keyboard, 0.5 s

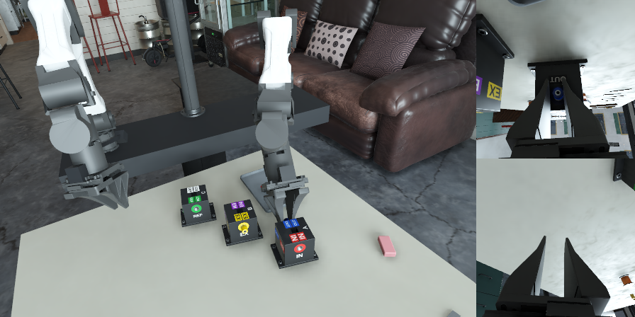R -284 419 494, 12 95 -30, 98 -17 -13, 24. L 60 481 467, 12 75 -65, 98 2 21, 17. Camera 522, -5 55 83, 100 8 0

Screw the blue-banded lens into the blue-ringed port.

L> d5 r4 w2 i1 l1 x1
